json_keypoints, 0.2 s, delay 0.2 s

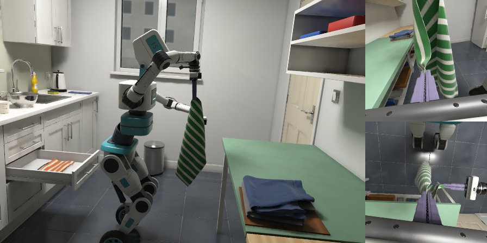R 416 -65 1128, 8 6 -99, 8 99 7, 2. L 463 72 877, 8 -93 -36, -100 -7 -3, 2. Base. Camera 434 -1923 1353, -4 98 -20, 100 6 7
{"right": {"points": [406.6, -72.5, 1247.8, 415.3, -75.8, 1127.7, 417.1, -54.0, 1129.2]}, "left": {"points": [453.3, 183.2, 920.6, 452.1, 71.0, 876.8, 473.9, 72.6, 877.5]}, "base": [0.0, 0.0, 0.000]}

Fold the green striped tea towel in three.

{"right": {"points": [411.0, -83.5, 1242.7, 424.8, -84.5, 1123.1, 421.9, -63.9, 1124.4]}, "left": {"points": [455.7, 195.9, 949.6, 457.5, 91.0, 890.5, 477.4, 92.6, 891.7]}, "base": [0.2, 0.0, 0.000]}
